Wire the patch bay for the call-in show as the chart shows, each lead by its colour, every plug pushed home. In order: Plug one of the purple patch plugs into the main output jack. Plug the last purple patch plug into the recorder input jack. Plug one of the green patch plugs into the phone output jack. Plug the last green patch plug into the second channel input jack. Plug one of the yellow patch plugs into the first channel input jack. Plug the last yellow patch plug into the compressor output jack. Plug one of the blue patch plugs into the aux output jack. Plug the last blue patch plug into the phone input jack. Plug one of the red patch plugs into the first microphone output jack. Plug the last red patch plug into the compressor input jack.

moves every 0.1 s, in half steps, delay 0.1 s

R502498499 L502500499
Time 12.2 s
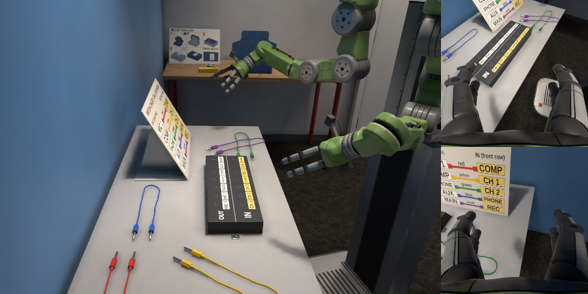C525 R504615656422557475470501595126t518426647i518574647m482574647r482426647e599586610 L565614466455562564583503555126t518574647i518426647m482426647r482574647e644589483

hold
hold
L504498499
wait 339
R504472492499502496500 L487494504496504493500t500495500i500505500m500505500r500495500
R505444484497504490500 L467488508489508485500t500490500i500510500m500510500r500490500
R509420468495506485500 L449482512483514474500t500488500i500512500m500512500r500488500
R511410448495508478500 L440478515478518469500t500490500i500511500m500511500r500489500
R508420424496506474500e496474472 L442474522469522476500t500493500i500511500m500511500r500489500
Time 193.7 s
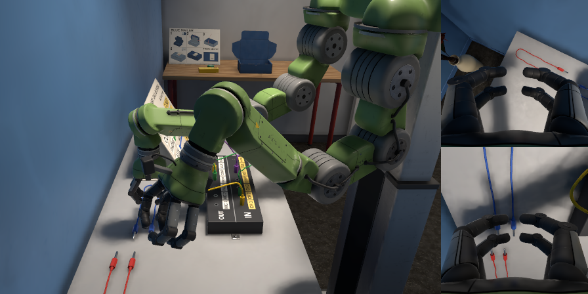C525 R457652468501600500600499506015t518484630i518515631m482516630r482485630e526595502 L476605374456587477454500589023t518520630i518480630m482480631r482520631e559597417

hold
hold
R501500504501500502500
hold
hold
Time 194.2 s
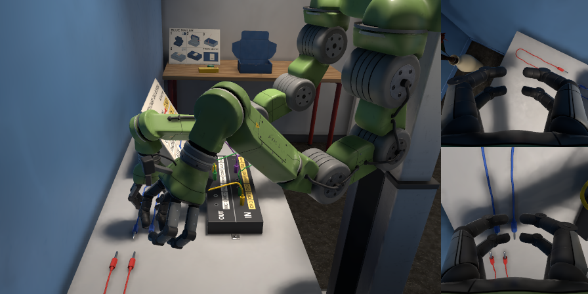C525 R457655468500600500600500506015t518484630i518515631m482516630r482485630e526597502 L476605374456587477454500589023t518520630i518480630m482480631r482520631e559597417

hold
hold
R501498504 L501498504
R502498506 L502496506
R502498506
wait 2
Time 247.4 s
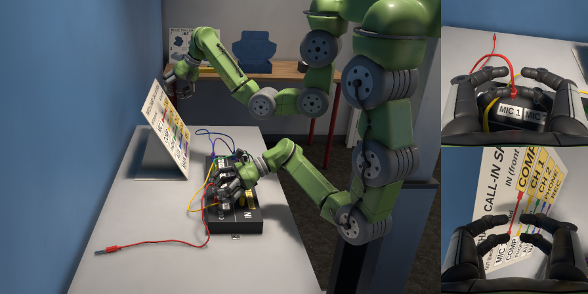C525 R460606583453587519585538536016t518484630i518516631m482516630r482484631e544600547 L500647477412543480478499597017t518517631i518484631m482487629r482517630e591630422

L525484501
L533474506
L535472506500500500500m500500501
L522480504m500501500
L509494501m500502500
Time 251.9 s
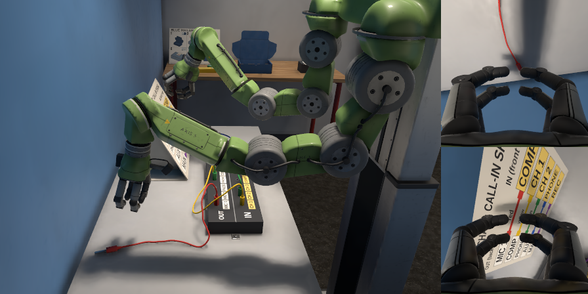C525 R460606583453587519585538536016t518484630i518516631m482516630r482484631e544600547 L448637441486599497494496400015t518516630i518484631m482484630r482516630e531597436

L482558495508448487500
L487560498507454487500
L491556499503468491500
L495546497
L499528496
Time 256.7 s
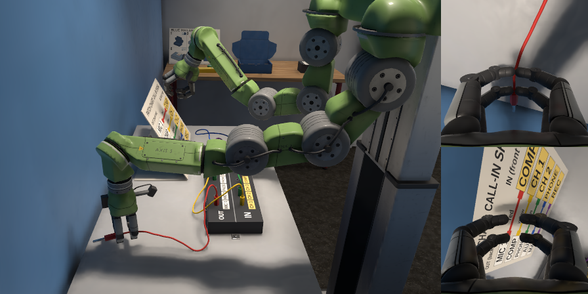C525 R460605583454587519585538536016t518484630i518516631m482516630r482484631e544600547 L443659440500600500538500408000t518508631i518493631m482491630r482509630e521591435

hold
hold
L513476502500492500500
L525450507500484500500
L538428513500474500500i500509494m500508496r500493496
L550416518500466500500t500493496i500511494m500509495r500492495
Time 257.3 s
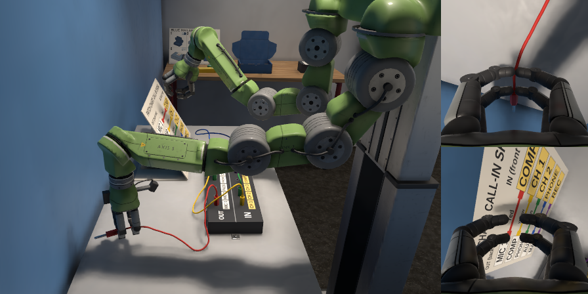C525 R460606583454587519585538536016t518484630i518516631m482516630r482484631e544600547 L445655440500600500544500410000t518508631i518493631m482491630r482509630e523591435

L557410522500458500500t500492495i500512492m500510494r500490494
L564414524499454498500t500491494i500514491m500512493r500489493
L573422527501450496500t500490493i500515490m500513492r500487492
L580432529501446497500i500516489m500514491r500486491
L584444528504446499500t501489493m500514491
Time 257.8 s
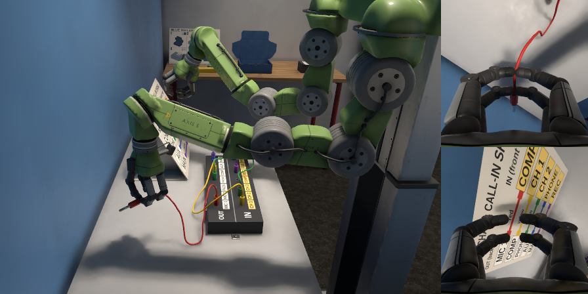C525 R460605583454587519585538536016t518484630i518516631m482516630r482484631e544600547 L460633447498600500574501433000t518508631i518493631m482492630r482509630e537586437

L586454528506446500500e568492502
Re496500501 L586466528514446504500e570526495
L584478526519450509500t500490493
L579482524524452511500
L577484524529454512500
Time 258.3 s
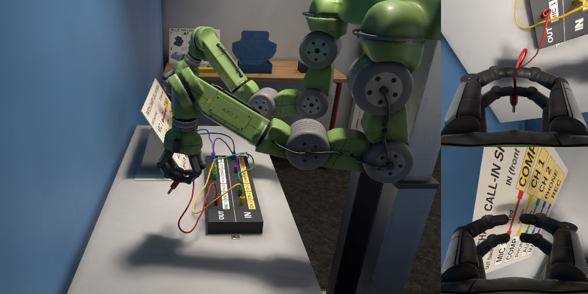C525 R460606583454587519585538536016t518484630i518516631m482516630r482484631e544600547 L481622454491599507596510475000t519507631i518494630m482492630r482508630e557589437

R503498497 L577488526533456511500
L576488529535458510500
L575486531537460512500
L571486534541462510500
L569486539543464510500
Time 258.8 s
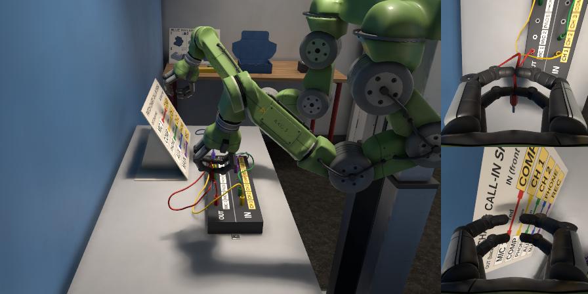C525 R460605583454587519585538536016t518484630i518516631m482516630r482484631e544600547 L500618462472592528595523519000t518507631i518493631m482492630r482508629e583600432

L567488546545466509500
L559488555547470509500
L549488564549474508500
L537490572549476510500
L527492580550478512500
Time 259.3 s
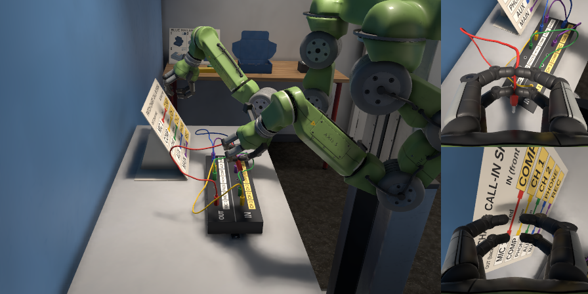C525 R460605583454587519585538536016t518484630i518516631m482516630r482484631e544600547 L515614477453572551582516555000t518507630i518493631m482492630r482508629e609607424

L517494589550484514500
L509496596548488519500
L502500602541494523500
L500506602534500527500
L499530597529500527500
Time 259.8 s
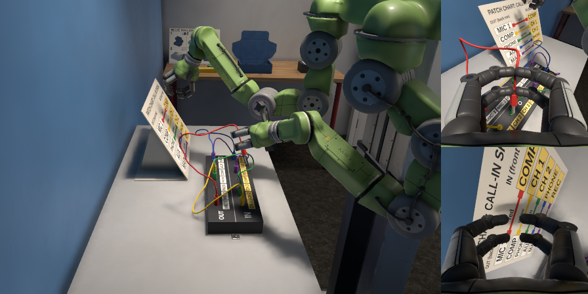C525 R460605582454587519585538536016t518484630i518516631m482516630r482484631e543600547 L518612501437539567572500569000t518507630i518493631m482492630r482508629e609613407

L499556584524500524500
L503574558515502516500
L503580530
L501566510t500491494i500514491m500512493r500488493
L503546501t500494496i500510494m500508496r500493496
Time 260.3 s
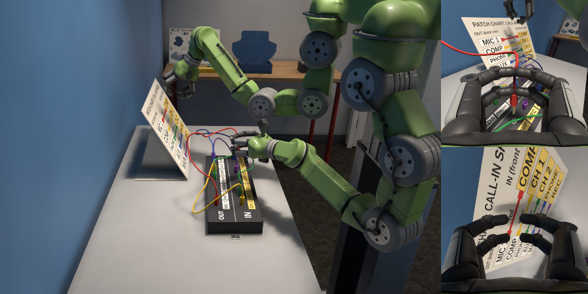C525 R460605583454587519585538536016t518484630i518516631m482516630r482484631e544600547 L518625519432516572573500568000t518507631i518493631m482492630r482508629e599622408

L502524499t500495497i500508495m500506497r500494497
L502508499
hold
hold
hold
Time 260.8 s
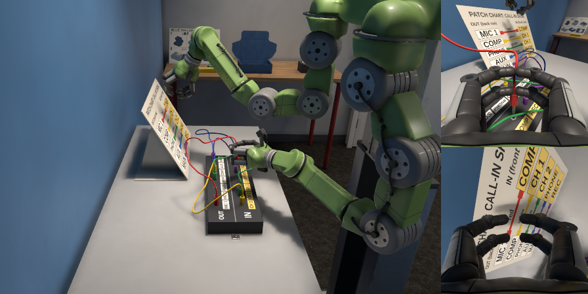C525 R460605583454587519585538536016t518484630i518516631m482516630r482484631e544600547 L518632520433516572573500568000t518507631i518493631m482491630r482509630e599623408

hold
L500514500
L497526503
L499528503
L501524502
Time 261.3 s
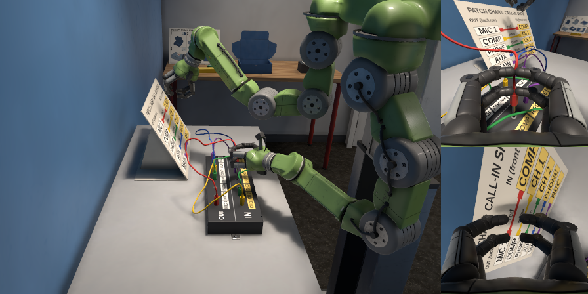C525 R460605583453587519585538536016t518484630i518516631m482516630r482484631e544600547 L517635520433516572573500568000t518507631i518493631m482491630r482509630e599624409

L502520499
L504516499
L506516494
L508514493
L506510494
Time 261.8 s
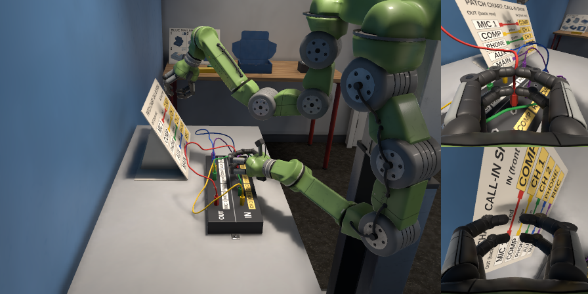C525 R460605583453587519585538536016t518484630i518516631m482516630r482484631e544600547 L518640520433516572573500568000t518507631i518493631m482491630r482509630e599625409

hold
Lt500494496i500510494m500508495r500492495
Lt500493496i500511494m500510495r500490495
Lt500492495i500513492m500511494r500489494
L500504500497500499500t500491494i500515490m500513492r500487492
L501510497491500490500t500490493i500516489m500514491r500486491
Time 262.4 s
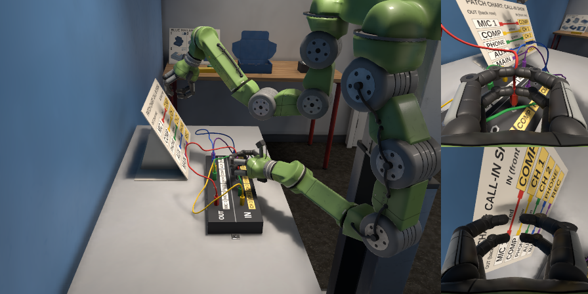C525 R460605582453587519585538536016t518484630i518516631m482516630r482484631e544600547 L518641519433516572573500568000t518507631i518493631m482492630r482509630e599625408

L503516495482500483500
L505526494477500480500
L507532496477500480500
L506530498480500483500
L503532497483502484500
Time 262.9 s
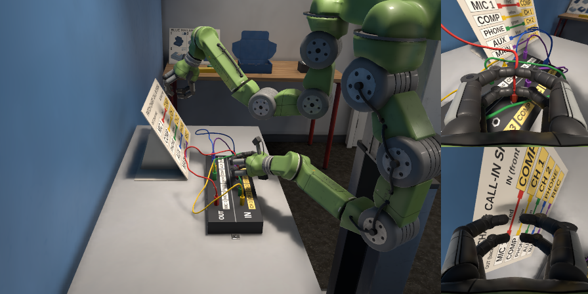C525 R460605582453587519585538536016t518484630i518516631m482516630r482484631e544600547 L518644519436534569573500569000t518507631i518494631m482491630r482509630e598623410

L503534495488502489500
L503528497
L505518494
hold
L505512494
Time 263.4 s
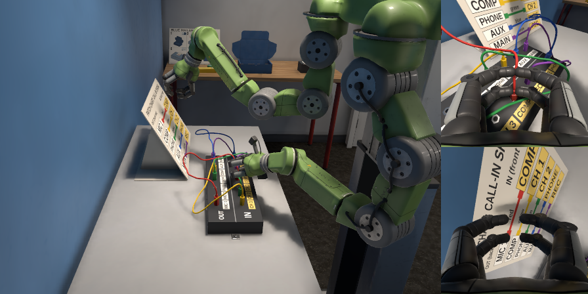C525 R460605583453587519585538536016t518484630i518516631m482516630r482484631e544600547 L518647520438542567573500568000t518507630i518494631m482491630r482509630e597623412

L505508494
L505506494
hold
hold
hold
Lt500491494i500514491m500513492r500487492
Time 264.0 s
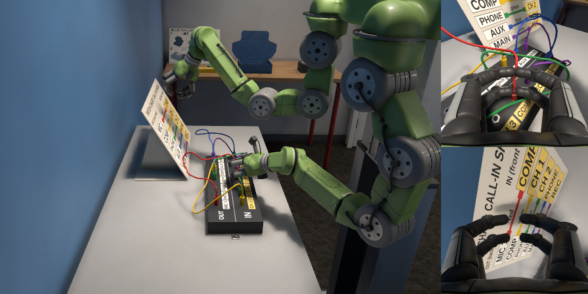C525 R460605583453587519585538536016t518484630i518516631m482516630r482484631e544600547 L518647520439543566573500568000t518507630i518494631m482491630r482509630e597623412

Lt500498497i500505495m500505496r500495496
Lt500506500i500495499m500497500r500504500
Lt500508500i500491500m500493501r500507501
Lt500509501i500490501m500493501r500507501
Lt500505501m500493502r500507502
Lt500501500i500497500m500493502r500504501
Lm500495501r500501500
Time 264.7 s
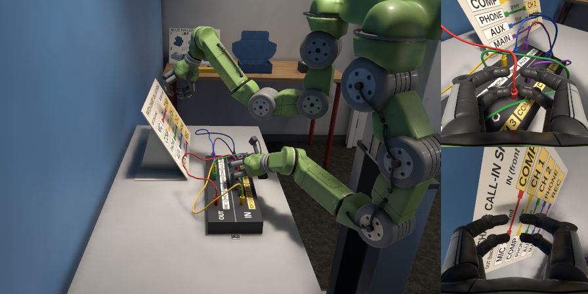C525 R460605583453587519585538536016t518484630i518516631m482516630r482484631e544600547 L518648519439544566573500568016t518516631i518485630m482486630r482515630e598622412

L506494494i500501500r500499500
L516484485
L524476478
L527474473m500501500
L520478477
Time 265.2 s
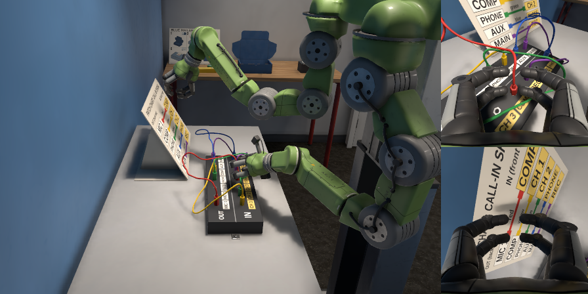C525 R460605583453587519585538536016t518484630i518516631m482516630r482484631e544600547 L521645517439544566573500568015t518516630i518485630m482482631r482516631e599621409

L510488486m500501500
Lm500501500
hold
Lm500501500
hold
